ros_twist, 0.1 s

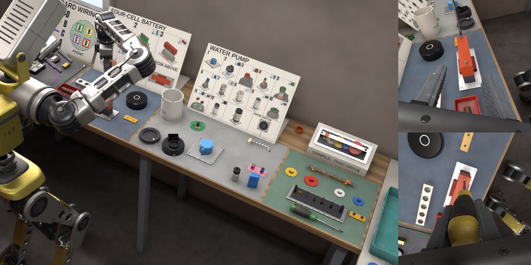R 441 -55 245, 0 0 -100, -80 -60 0, 29. L 424 160 166, 5 -91 -42, -92 12 -37, 50. Base. Camera -790 -1109 1381, 67 33 -67, 53 -84 11

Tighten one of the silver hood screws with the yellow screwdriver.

right_twist: {linear: {x: -0.003, y: -0.006, z: 0.003}, angular: {x: 0.00, y: -0.01, z: 2.24}}
right_gripper: {position: 0.000}
left_twist: {linear: {x: 0.000, y: 0.000, z: 0.000}, angular: {x: 0.00, y: 0.00, z: 0.00}}
left_gripper: {position: 0.050}
cmd_vel: {linear: {x: 0.000, y: 0.000}, angular: {z: 0.00}}
